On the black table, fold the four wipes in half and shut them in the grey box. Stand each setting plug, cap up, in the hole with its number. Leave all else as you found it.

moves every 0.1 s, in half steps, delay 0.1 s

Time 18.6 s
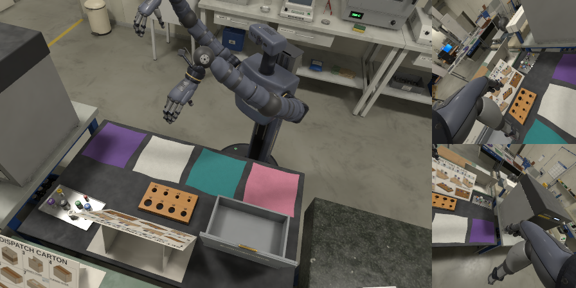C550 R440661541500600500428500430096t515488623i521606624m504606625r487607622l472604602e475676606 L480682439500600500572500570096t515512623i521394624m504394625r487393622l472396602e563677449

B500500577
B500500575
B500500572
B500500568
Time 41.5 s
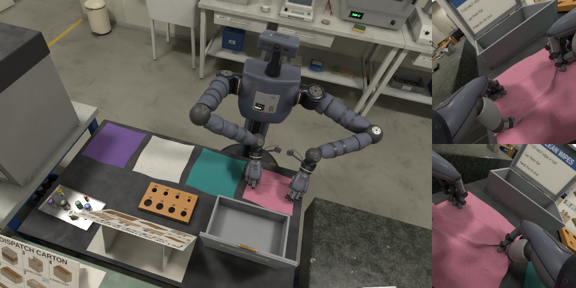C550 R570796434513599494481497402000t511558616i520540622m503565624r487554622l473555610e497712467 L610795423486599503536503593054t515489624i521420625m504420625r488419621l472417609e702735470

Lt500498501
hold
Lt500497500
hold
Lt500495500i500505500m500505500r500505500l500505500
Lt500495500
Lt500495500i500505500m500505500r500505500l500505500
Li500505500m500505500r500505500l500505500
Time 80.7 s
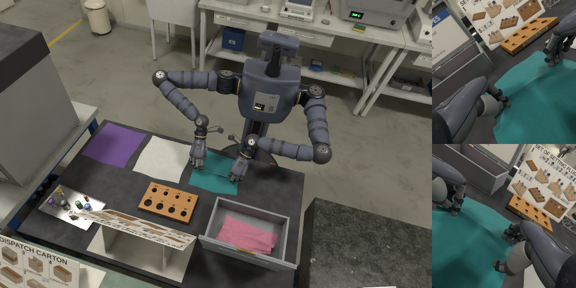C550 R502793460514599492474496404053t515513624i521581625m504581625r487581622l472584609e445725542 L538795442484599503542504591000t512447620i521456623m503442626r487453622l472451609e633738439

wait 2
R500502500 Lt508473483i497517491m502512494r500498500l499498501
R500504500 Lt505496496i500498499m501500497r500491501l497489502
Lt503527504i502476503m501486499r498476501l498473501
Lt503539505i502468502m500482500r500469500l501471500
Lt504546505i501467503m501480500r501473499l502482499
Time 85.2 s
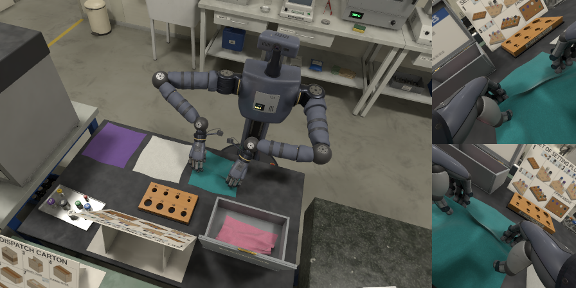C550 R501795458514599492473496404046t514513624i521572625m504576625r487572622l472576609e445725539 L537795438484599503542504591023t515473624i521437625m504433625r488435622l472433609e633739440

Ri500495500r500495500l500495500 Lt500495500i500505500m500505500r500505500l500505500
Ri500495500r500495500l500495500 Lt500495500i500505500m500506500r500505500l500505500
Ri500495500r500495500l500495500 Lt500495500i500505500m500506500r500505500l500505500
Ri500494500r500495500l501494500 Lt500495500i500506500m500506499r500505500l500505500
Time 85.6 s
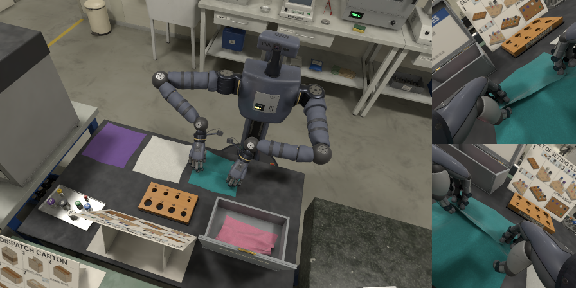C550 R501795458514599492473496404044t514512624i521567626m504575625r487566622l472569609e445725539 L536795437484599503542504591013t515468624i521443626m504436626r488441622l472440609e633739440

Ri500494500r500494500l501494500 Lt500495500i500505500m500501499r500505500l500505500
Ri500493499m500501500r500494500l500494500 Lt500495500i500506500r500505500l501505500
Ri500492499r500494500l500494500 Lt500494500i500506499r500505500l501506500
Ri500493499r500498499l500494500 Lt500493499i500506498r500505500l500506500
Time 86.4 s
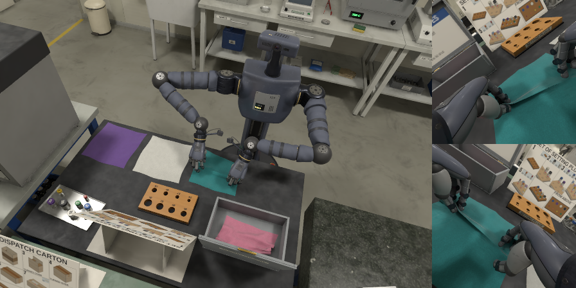C550 R501795458514599492473496404038t515513624i521556626m504576625r487560621l472554610e445725539 L536795438484599504542503591004t515462626i522447626m504439625r488451622l472450609e633739440

Ri500493499 Lt507455472i498530485m500510496e498494499
Ri500493499 Lt509454472i501530485l500501500
Rt500505500l501500500 Lm501507497r500501500
Rt501522497i499491496m500495499r501499500l501510500
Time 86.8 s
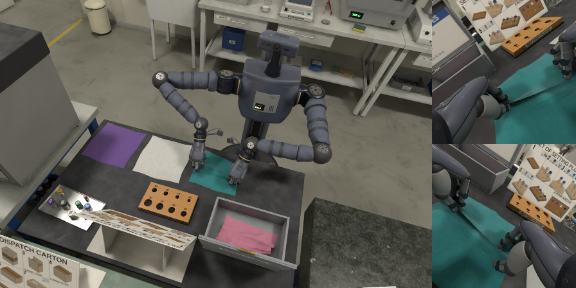C550 R501795458514599492473496404034t515514624i521549625m504577625r487560621l472549610e445725539 L537795438484599504542503591000t515460625i522446627m504445623r488451622l472449609e633738439

Rt503539489i498485492m500489497r501497499 Li496531484l500501500
Rt505550480i497481488m500485496r501495498l500506499
Rt505539482i497482489m500486497l500499500
R500506500t505538482l500497500 Lt506454471
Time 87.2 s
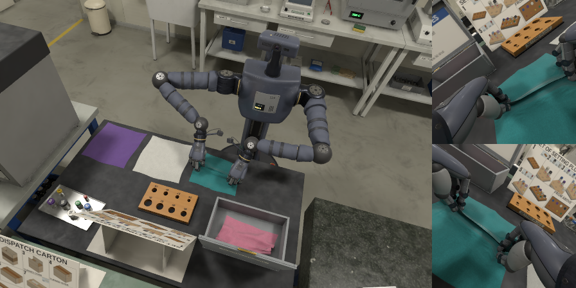C550 R501796458514599492473496404008t515531622i521544623m504564622r488556620l473558609e445726539 L537795438484599504542503591000t516460625i522446627m505445623r488452622l472450609e633738439

Rt506537482m500494500l500495500
Rt508520490i498486491m500494500l500494500
Rt508518491i498487492m500493499l500495500
Rt508521489i498486491m501492498l500496500
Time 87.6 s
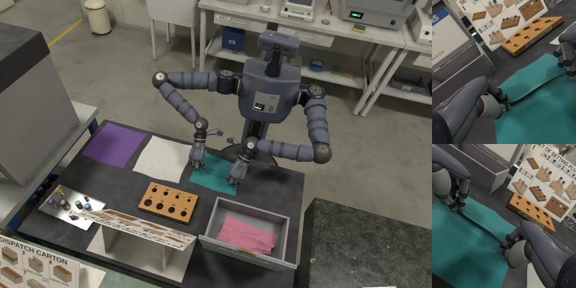C550 R501796458514599492473496404000t511549617i520539621m504561623r488554619l472552610e445726539 L537795438484599504542503591000t516460625i522446627m505445623r488452622l472450609e633738439

hold
Rt508522488m501491498
Rm500491497
Rt508522487
Rm500490497
hold
R501504503 L498500499
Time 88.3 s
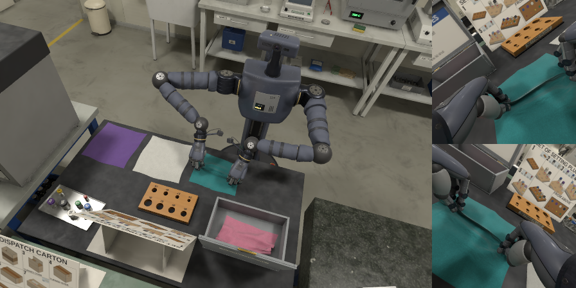C550 R501796458514599491473495404000t511551617i520539621m503561624r488554619l472549609e445726539 L537795438484599504542503591000t516460625i522446627m505445623r488452622l472450609e633738439

R501498503503502499500 L500494500499504502500
R499488502501506498500r500499500 L500486500499506502500
R500478500501508498500m501491496 L500476500499508502500
R498470499501508498500t508516491i498488493m501493497r500500501 L501470503502508501500
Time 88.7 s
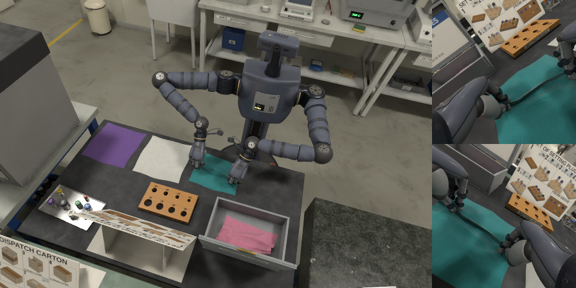C550 R501794458514599492470496405000t511551617i520539621m503559624r488554619l472549609e445725540 L536793438484599504545504589000t516460625i522446627m505445623r488452622l472450609e634737439

R499466497498508499500t507509496i499492496m501495498r500501501 L502468504502508501500
R499466497498508499500t506502500i499496498m501498499r499502501 L501466503501508503500
R500464496500506500500t505502500r499501501 L501464503
R500464496501504498500i499495497 L502466501500504500500e505476499
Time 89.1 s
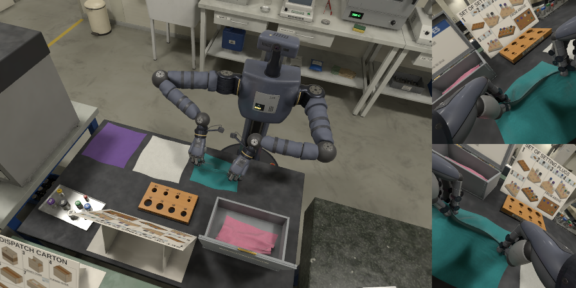C550 R501786458515598490465496407000t512549618i522541622m504558624r488555620l472549609e445724540 L537786439483598506550504587000t515460625i522446627m505445623r488452622l472450609e636733439

R499464495t506508497i497495497m500498499r500499500e499494502 L501466498e502472497
R499466495t504491506i500506503m499500502r500498501 L501466498
R501466494t505493506m499498502r500496501 L503468499
R502464492t505494505i501509503m500497501l500504500 L504466498
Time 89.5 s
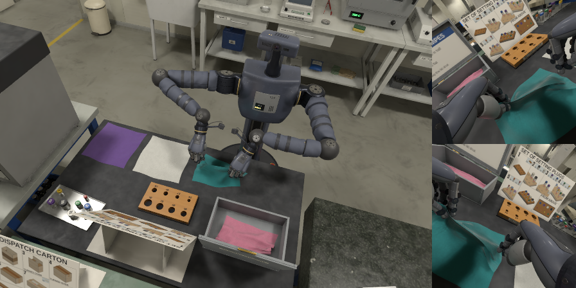C550 R501779456515598490463497407000t510547621i521542623m504558625r487554622l472549609e445723541 L537778439483598506551504586000t515460625i522446627m505445623r488452622l472450609e637728438

R503466490t505497503m500494500 L504466498
R504466489499498502500i500506502m500493499 L505466496500498500500
R502476492t505498501i500503501m500497498 L504476498
Rt504499500i501503501m501497497
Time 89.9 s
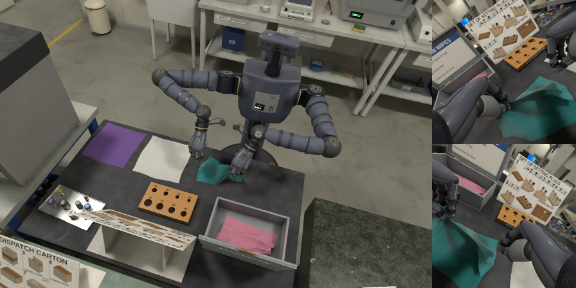C550 R501771454515598490464496407000t510548623i521546624m503556627r487551622l472553609e445721539 L538771438483598506550504586000t515460625i522446627m505445623r488452622l472450609e638724438

R500498500m501497498 L501498498
hold
Rt503498501i501503502
Ri501504502
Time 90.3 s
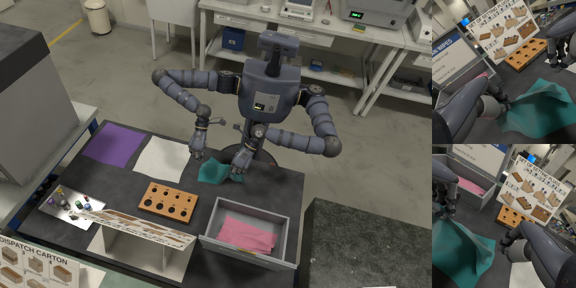C550 R501771454515598490464496407000t511548622i521546623m504557626r487551622l472553609e445721539 L538770438483598506550504586000t515460625i522446627m505445623r488452622l472450609e638724438

hold
Rt502497500i501503501
hold
hold
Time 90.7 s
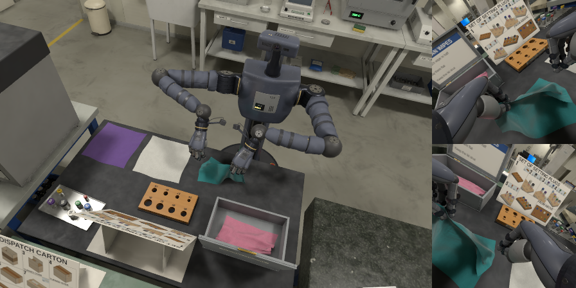C550 R501771454515598490464496407000t511547622i522546624m504556626r487551622l472553609e445721539 L538770438483598506550504586000t515460625i522446627m505445623r488452622l472450609e638724438

hold
Ri502504502
hold
Ri502504502
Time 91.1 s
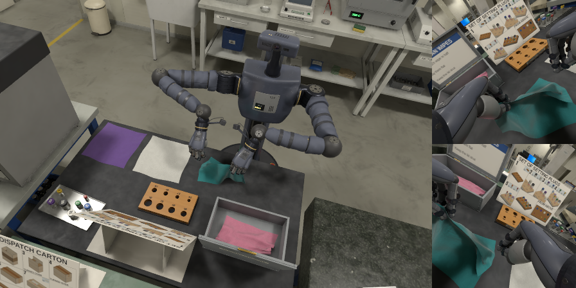C550 R501771454515598490464496407000t511546621i522546624m504556626r487551622l472553609e445721539 L538770438483598506550504586000t515460625i522446627m505445623r488452622l472450609e638724438

Rt501498501i501504502m500498499l500501500
Rt501496501i500505501r500502500l500502500 L500500500501500503500
R503500499501500498500t500490501i501510501m500503499r500507500l501506500 L500500500502500504500
R503502499t500493501i500507501m500500499r500504500l500504500 L503500499502500504500
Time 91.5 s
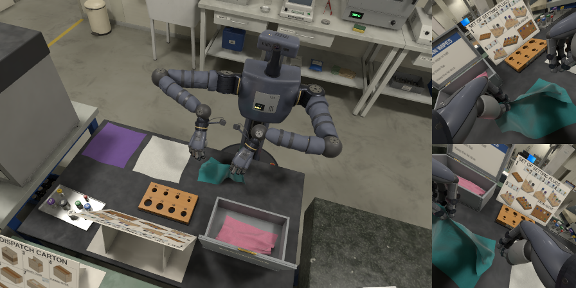C550 R501771454515598490464496407000t512543622i524551626m504555626r487552622l472554609e445721539 L538770438482598506550504586000t515460625i522446627m505445623r488452622l472450609e639724438

R503504499t501490501i500509500m500506500r500508500l500506500 L503500499502498504500
R504506500499502497500t501496501i499503500m500503501r500503500 L500500500503498506500
R504508500t502492501i499507500m500508501r500508500l500507500 L500500500503500506500
R504510500t501498500i498501499m500502500r500502500l500504500 L503500499504500505500
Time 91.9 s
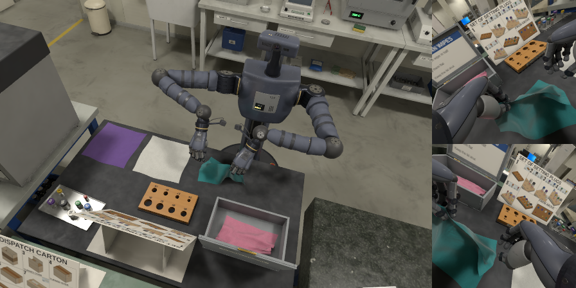C550 R502772454517598490463497407012t513533624i523560626m504559625r487560622l472561609e445721538 L538771438478597508550504587000t515460625i522446627m505445623r488452622l472450609e640726438

R504512500501502498500t501493500i498507499m500507499r500508500l500508500 L501498498502500504500
R504514500t501499500i499501499m500501499r500501500l500502500 L500498500502500504500
R504514500501502498500t501493500i500508500m500508500r500508500l500508500 L500500500502498504500
R506514501t501498500i500502500m500502500r500502500l500502500 L500500500502498504500t509458473
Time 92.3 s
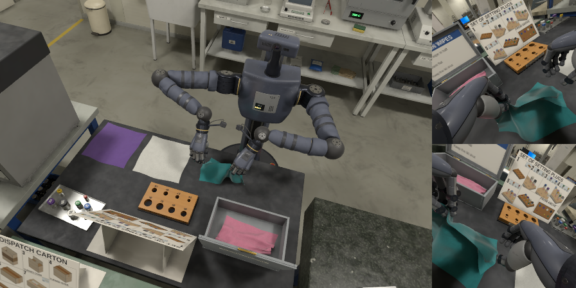C550 R503775454518598491462498407022t514528624i522565625m504565625r487566622l472567609e445721537 L538770438476596510549503587000t512456623i522447626m505444623r488452622l472450609e642727439

R507516500498502499500t501492500i499508500m500509500r500508500l500509500 L502500501502500504500
R507518500498504499500t501498500i499502500m500502500r500502500l500502500
R507516500t500492500i500508500m500508500r500508500l500508500
R506516501501502498500 L500500500
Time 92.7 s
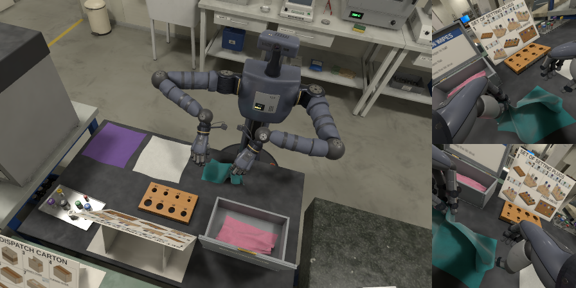C550 R505778454518598490460498408034t515522624i521572625m504572625r487572622l472574610e445722536 L538770438473596511549503587000t512455623i522448626m504443623r488452622l472450609e643728439

R506518501500504500500i500505500 L500500500499500502500
R508522502500506500500
R510524503500506500500
R509526505500506500500
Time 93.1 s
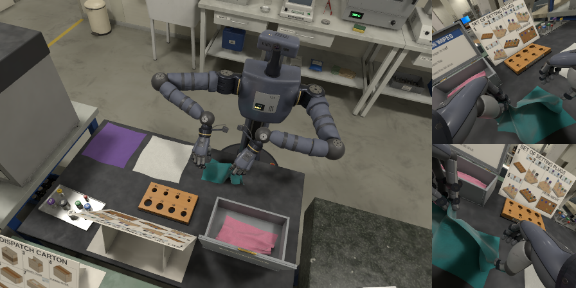C550 R506783454518598489457498410045t515517624i521577625m504577625r487578622l472579610e445722533 L538770438473596511549504587000t512455623i522448626m504443623r488452622l472450609e643728439

R509530505500508500500
R510530506497508501500
R510528506497508501500
R509528505499508502500
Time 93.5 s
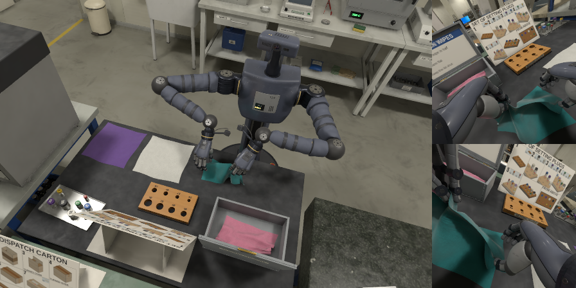C550 R508789455517598487452497412045t515517624i521577625m504577625r487578622l472579610e446724528 L538770438473596511549504587000t512455623i522448626m504443623r488452622l472450609e643728439

R507524504500506500500
R507518504500504500500
R503510502500504500500e504500486
R502504501e502496492
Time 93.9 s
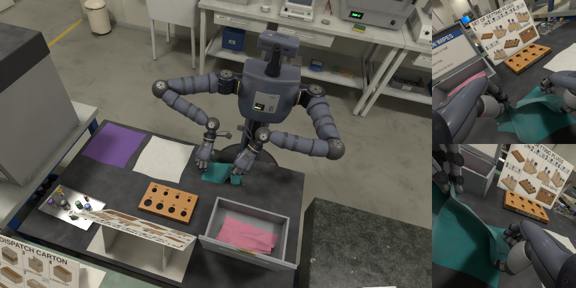C550 R510794456516598486449497414045t515517624i521577625m504577625r487578622l472579610e447727524 L538770438473596511549504587000t512455623i522448626m504443623r488452622l472450609e643728439

hold
hold
R505498496
R508498493t500504500i500496500m500496500r500495500l500498500
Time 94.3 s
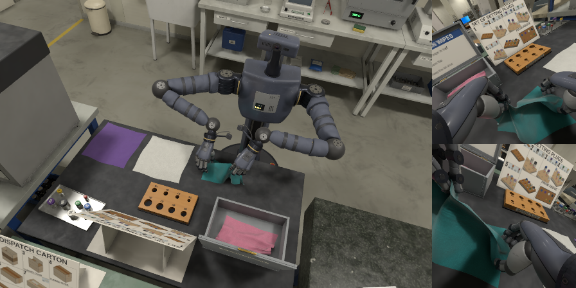C550 R510794456516598486448497415045t515517624i521577625m504577625r487578622l472579610e447726523 L538770438473596511549504587000t512455623i522448626m504443623r488452622l472450609e643728439

R511498490t500505500i500495500l500497500
R508500491i500495500m500496500r500494499l500497500
R506500494t500503500i500495500m500496500r500494499l500497500
Rt500503500i500495500m500496500r500494500l500496500
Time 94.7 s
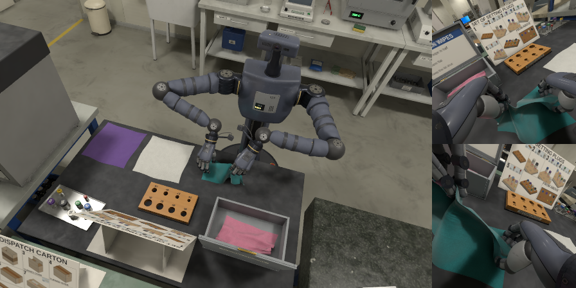C550 R512794454516598486448497415036t515521624i521572625m504573625r487572622l472576610e448726520 L538770438473596511549504587000t512455623i522448626m504443623r488452622l472450609e643728439

Ri500495500m500496500
Rt500503500i500495500m500496500r500495500l501496500
Rt500503500i500495500m500496500r500495500l501495500
Rt500503500i500495500m500496500r500495500
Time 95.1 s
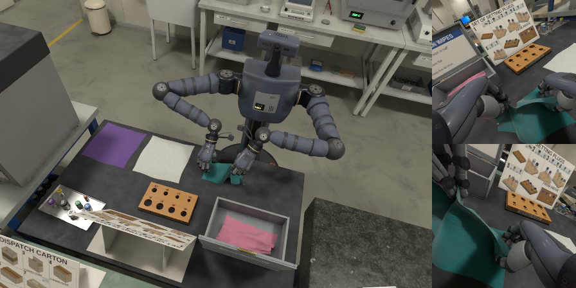C550 R512794454516598486448497415028t515524624i521566625m504567625r487565622l472572610e448726519 L538770438473596511549504587000t512455623i522448626m504443623r488452622l472450609e643728439

Rt500503500i500495500m500496500r500495500l500495500
Rt500503500i500495500m500496500r500495500l500495500
Rt500504500i500495500m500496500r500495500l500494500
Rt500504500i500495500m500496500r500495500l500494500
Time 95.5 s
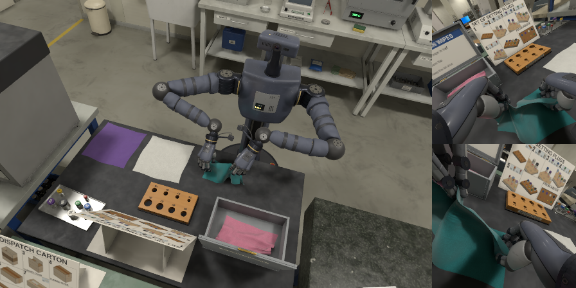C550 R512794454516598486448497415019t515528624i521560626m504562625r487559622l473565610e448726519 L538770438473596511549504587000t512455623i522448626m504443623r488452622l472450609e643728439

Rt500504500i500494500m500496500r500495500l500494500
Rt500504500i500494500m500496500r500494500l500494499
Rt500504500i500494499m500495500r500494500l500494499
Rt500504500i500493499m500495500r500494500l500494500
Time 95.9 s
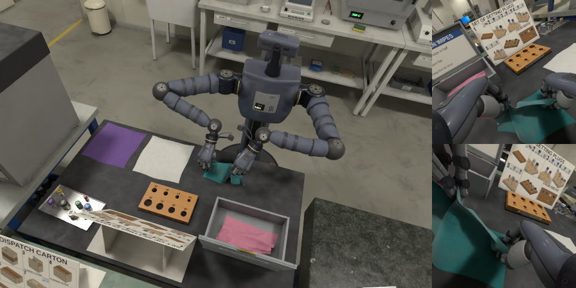C550 R512794454516598486448497415008t515532624i521553626m504557625r487552622l472558609e448726519 L538770438473596511549504587000t512455623i522448626m504443623r488452622l472450609e643728439

Rt500505500m500495500
Rt500505500i500495499m500495500l500495500
Rt500507500m500495500l500495500
Rt500503500m500494500
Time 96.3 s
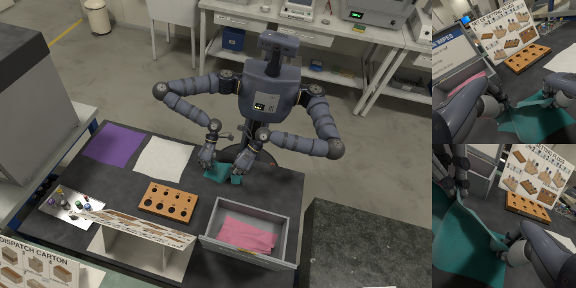C550 R512794454516598486448497415003t515534625i522551626m504552626r487547622l472551609e448726519 L538770438473596511549504587000t512455623i522448626m504443623r488452622l472450609e643728439

Rt501514496i499493497m500496498
Rt503532487i497483493m501491495
Rt506546475i496476487m502488492
Rt507549471i496475486m502487492
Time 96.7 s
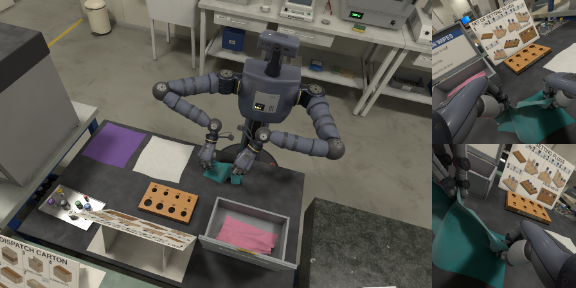C550 R512793454517598486448497414000t515534626i523548625m504550626r487547622l472549609e448726519 L538770438473596511549504587000t512455623i522448626m504443623r488452622l472450609e643728439

hold
Rt508547472
hold
Ri496473485
R496496500499498502500t508547472m503487493
R493490500500496500500 L500500500501500498500
